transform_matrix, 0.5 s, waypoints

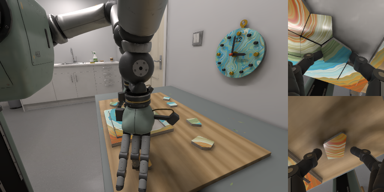R 358 -228 44, 0 -1 -100, -51 -86 1, 54, tips 0 -36 145, 23 100 131, 0 35 146, -23 100 131. L 389 -44 48, -2 14 -99, 18 -97 -15, 49, tips 0 35 145, 23 -92 138, 0 -32 147, -23 -91 138. Base. Camera 268 -501 305, 34 89 -31, 93 -36 -2
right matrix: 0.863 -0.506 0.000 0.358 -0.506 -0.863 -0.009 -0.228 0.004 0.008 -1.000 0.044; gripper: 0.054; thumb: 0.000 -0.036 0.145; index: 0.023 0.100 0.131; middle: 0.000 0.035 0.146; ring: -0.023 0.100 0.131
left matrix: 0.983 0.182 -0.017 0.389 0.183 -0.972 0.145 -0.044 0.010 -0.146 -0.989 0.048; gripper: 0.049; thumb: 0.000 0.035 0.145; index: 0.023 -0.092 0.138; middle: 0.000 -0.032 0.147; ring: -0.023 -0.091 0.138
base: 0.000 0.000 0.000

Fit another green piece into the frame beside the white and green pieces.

right matrix: 0.864 -0.504 0.001 0.359 -0.504 -0.864 -0.007 -0.226 0.004 0.006 -1.000 0.033; gripper: 0.036; thumb: 0.000 -0.027 0.145; index: 0.023 0.103 0.129; middle: 0.000 0.026 0.146; ring: -0.023 0.103 0.129
left matrix: 0.983 0.182 -0.018 0.389 0.183 -0.972 0.145 -0.043 0.009 -0.146 -0.989 0.050; gripper: 0.056; thumb: 0.000 0.038 0.145; index: 0.023 -0.096 0.135; middle: 0.000 -0.037 0.147; ring: -0.023 -0.095 0.135
